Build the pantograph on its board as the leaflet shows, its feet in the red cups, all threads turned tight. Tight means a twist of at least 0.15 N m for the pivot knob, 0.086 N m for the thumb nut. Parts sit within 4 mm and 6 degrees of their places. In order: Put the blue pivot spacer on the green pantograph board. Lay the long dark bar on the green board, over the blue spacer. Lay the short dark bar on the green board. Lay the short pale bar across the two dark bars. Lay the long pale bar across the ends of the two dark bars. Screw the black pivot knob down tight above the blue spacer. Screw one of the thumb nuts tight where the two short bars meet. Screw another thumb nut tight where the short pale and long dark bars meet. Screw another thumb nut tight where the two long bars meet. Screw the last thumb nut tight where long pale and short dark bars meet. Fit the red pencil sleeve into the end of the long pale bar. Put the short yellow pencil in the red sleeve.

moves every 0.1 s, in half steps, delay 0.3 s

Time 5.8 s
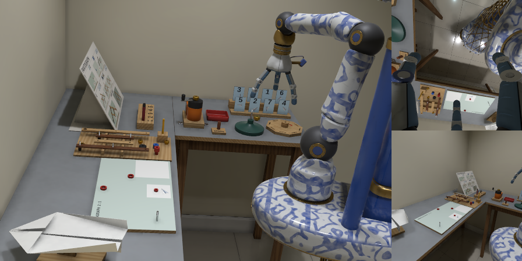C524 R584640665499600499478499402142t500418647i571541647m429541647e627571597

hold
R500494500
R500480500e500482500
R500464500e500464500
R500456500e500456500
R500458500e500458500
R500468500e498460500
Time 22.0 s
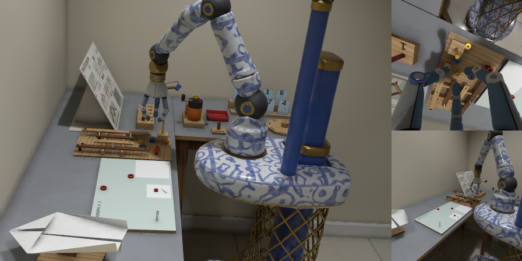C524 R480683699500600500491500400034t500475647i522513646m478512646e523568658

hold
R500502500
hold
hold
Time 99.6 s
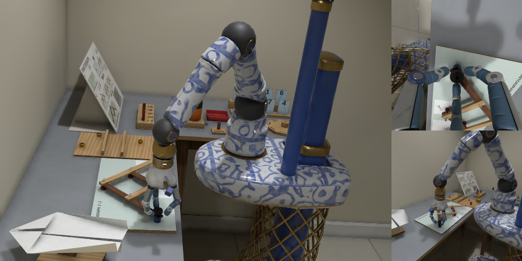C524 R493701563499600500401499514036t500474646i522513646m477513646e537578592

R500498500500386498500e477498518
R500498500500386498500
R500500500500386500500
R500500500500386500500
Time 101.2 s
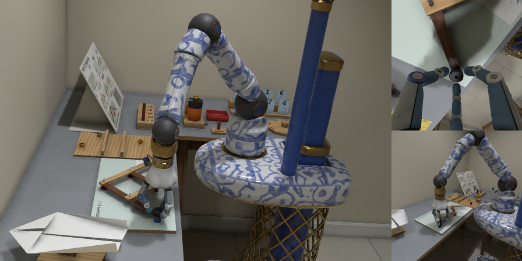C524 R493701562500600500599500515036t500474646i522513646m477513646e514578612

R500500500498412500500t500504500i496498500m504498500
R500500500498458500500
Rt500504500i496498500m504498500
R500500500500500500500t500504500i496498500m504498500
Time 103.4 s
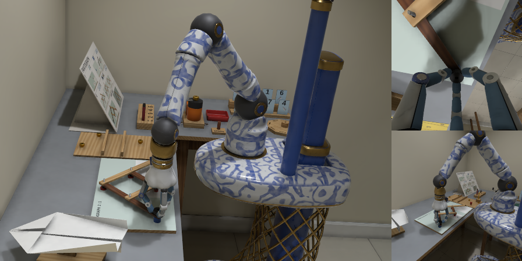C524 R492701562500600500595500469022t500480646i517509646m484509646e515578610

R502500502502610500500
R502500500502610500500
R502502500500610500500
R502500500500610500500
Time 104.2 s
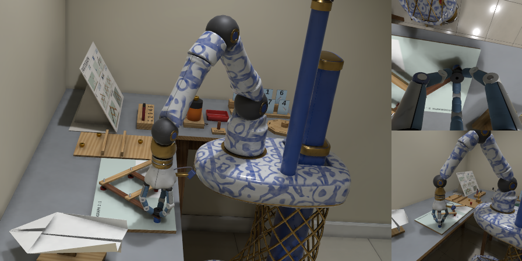C524 R492701563500600500461500408022t500481646i517510646m484509646e526576601

R502500500500610500500
R502500500500610500500
R500500500500610500500
R500500500500610502500
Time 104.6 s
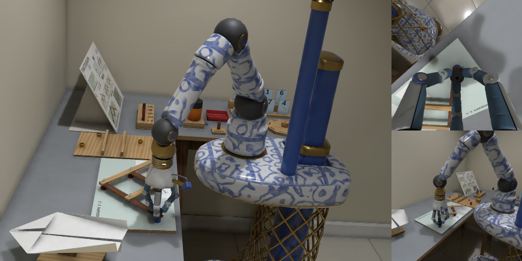C524 R492701563500600500406500466022t500481646i517510646m484509646e532577596

R500500500500610502500
R500500500500610502500
R500500500500610500500
R500500502500612500500
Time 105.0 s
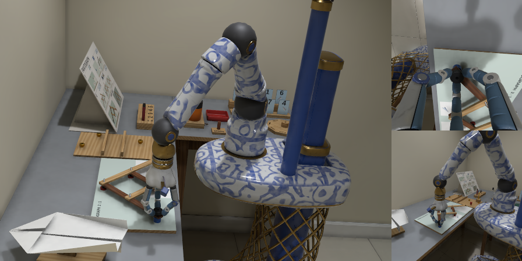C524 R493702562500600500412500547022t500481646i517510646m484509646e537578591

R500500502500610502500e534518472
R500500502500610502500
R500500502500610502500
R498500502500610500500
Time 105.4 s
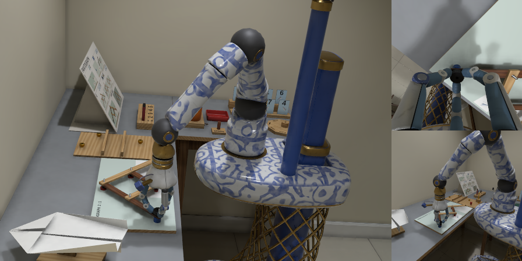C524 R493702562501600500475500597022t500481646i517510646m484509646e543581586

R498500502500610500500
R500500502500610502500
R500500502500586502500
R500500502500542500500
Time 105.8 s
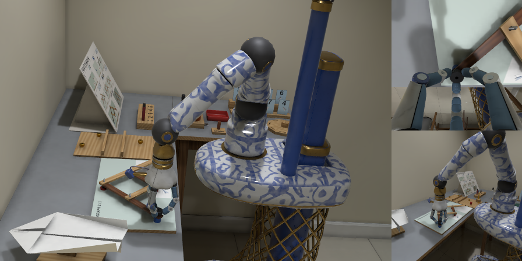C524 R493702562501600500554500584022t500481646i517510646m484508646e550585580

hold
Ri488493494
hold
Rt500506498i494496498m507496497
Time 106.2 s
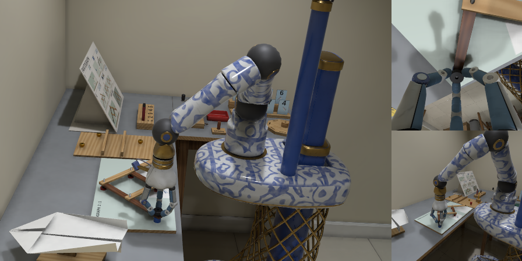C524 R493702562500600499588500548022t500481646i517510646m484508646e554588577

Rt500501500i499500500m501500500
Rt500499500i501501500m499500500
Rt500499500m499501500
R500500502t500498499i502501499m499501499
Rt500497500i502501500m498501500
Rt500496500i503502500m497502500
Rt500498500
Rm498502500
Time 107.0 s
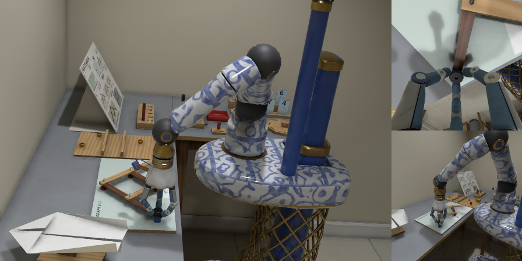C524 R493702562500600499587500548028t500478646i519511646m481510646e554588577

Ri501501500
R500500500500474500500t500499500m499501500
R500498500502428500500m499501500e487488511
R500498500502398500500
R500498500500388498500
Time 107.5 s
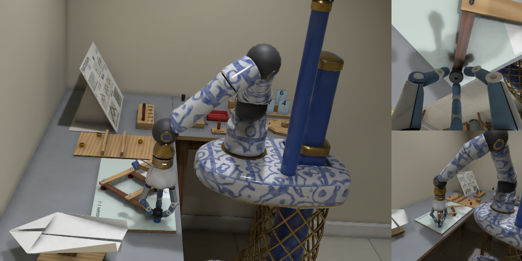C524 R493702563500600500587500549034t500475646i522512646m478512646e554588577

R500498500500386498500
R500498500500386500500
R500500500500386500500
R500500500500384498500e472486522
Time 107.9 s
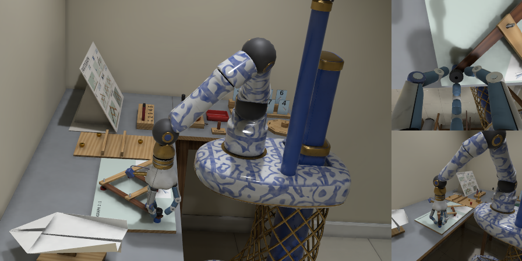C524 R493702562500600500539500592035t500474646i522513646m478513647e549584581

R498500500500386498500
R500500500500386500500
R500500502500386500500
R500498500500386498500
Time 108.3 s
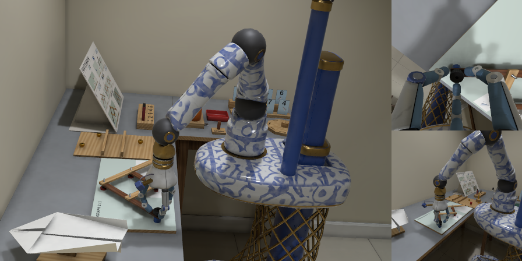C524 R493702563500600500455500589035t500474646i522513646m478513647e543580586

R500498500500386498500
R500500500500388500500
R500500500500386500500
R500500500500386498500
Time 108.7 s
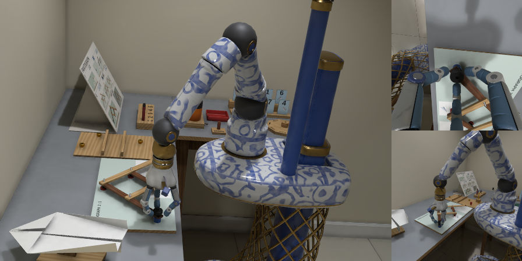C524 R492701563500600500403500524035t500474646i522513646m478513647e537578592

R500500500500386498500e477498520
R500500500500386500500
R502500500500386500500
R500498500500388498500
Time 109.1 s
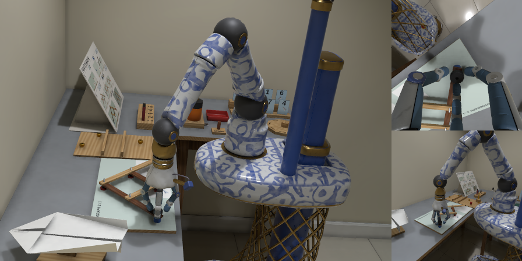C524 R492701562500600500418500442035t500474646i522513646m477513647e530577597

R500498500500388498500
R500500500500386500500
R500500500500386500500
R500500500500386500500
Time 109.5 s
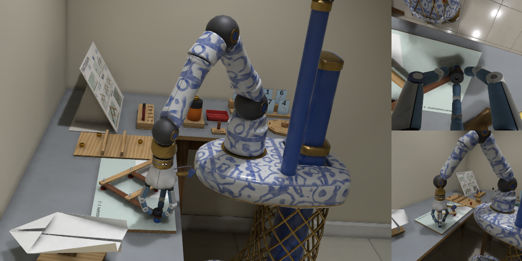C524 R492701563500600500490500400035t500474646i522513646m477513647e525576602

R500500500500386500500
R502500502500386500500e477504520
R500500500498386500500
R500500500498388500500
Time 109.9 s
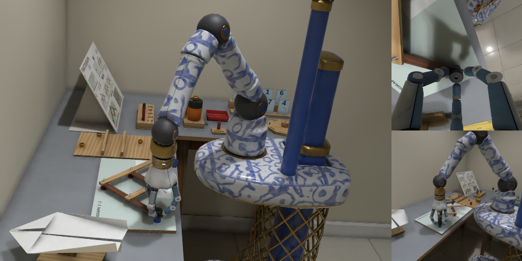C524 R492701562500600500569500428035t500474646i522513646m477513647e519577607

R500500500500386500500
R502500500500386500500
R500498500500386500500e474512522
R500500502500386500500
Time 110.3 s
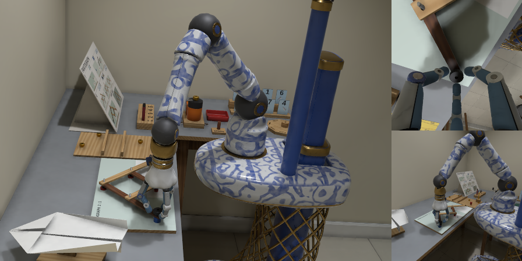C524 R492701562500600500600500504035t500474646i522513646m477513647e513578612

R500500500498412500500t500504500i497498500m504498500
R500500500498456500500
R500498500500488500500t500504500i497498500m504498500
Rt500504500i496498500m504497500
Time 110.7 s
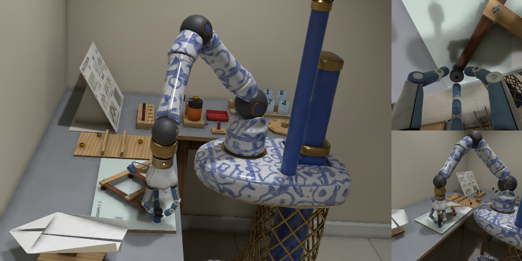C524 R492701563500600500562500578035t500474646i522513646m478513647e507581617

Rt500504500m504497500
Rt500499500i501500500m504498500
Rt500502499i497498499m503499499
Rt500508496i490494495m509495495
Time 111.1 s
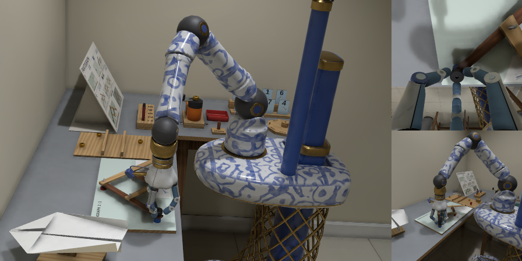C524 R492701563500600500545500589027t500479647i519511646m482510647e506582619

Rt500512495i486492493m512493493
R500500500
R500500500500516500500t500510496
R500502500500542500500i488492494
R500502500500570500500
R500500502500594500500i487493494
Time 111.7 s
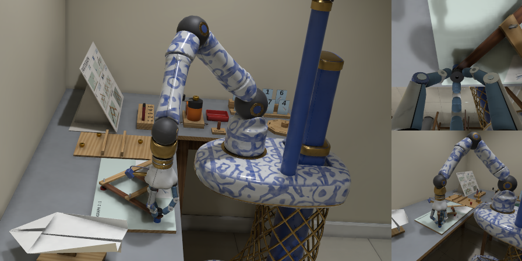C524 R492701563500600500546500589023t500481646i518511646m484509646e506582619

R500502502500608500500t500511495i485493493m512491493
R500502502502612498500t500512495i483493492m513490492
R500502502502614498500t500514494i482492491m515490491
R502502502500616500500e534490470
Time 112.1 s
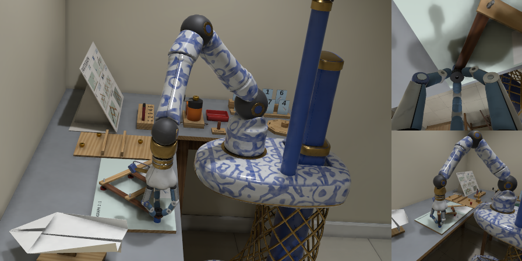C524 R492702562500600500582500557022t500481646i518509646m485510646e509580616

R502500502500614500500
R502500502502612500500i484491492m516490491
R502502502502614500500
R502502502500614500500
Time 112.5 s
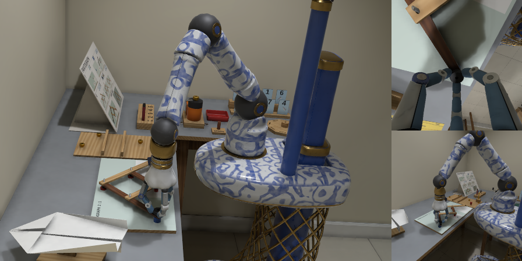C524 R492702562500600499597500475022t500481646i517509646m484509646e515578610

R502502502500614498500
R502502502500614498500
R504502500500614500500
R504502500502614500500
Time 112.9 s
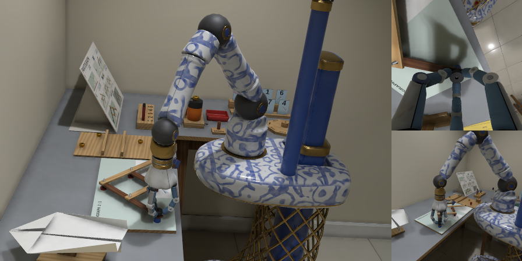C524 R492702562499600499545500411022t500481646i517509646m484509646e521577605

R502502500500614500500
R502502500500614500500
R502502500500614500500e530504472
R502502500500614500500
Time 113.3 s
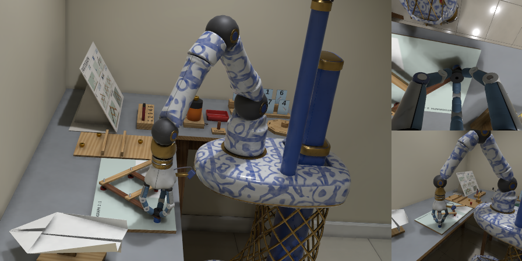C524 R492702563500600500463500407022t500481646i517510646m484509646e527577600

R502502500500612500500
R502502500500612500500
R502500500500614500500
R500500500500614500500
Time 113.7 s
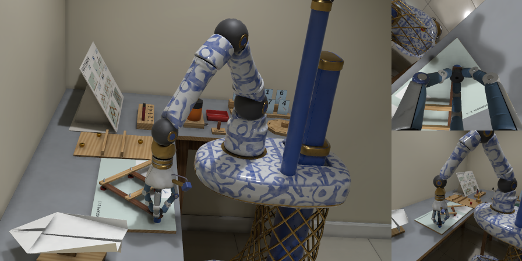C524 R492702563500600500405500467022t500481646i517510646m484509646e533577595

R500502500500614500500i483491491m516489491
R500502500500612502500
R500500500500604502500e534516470
R500500500500592500500
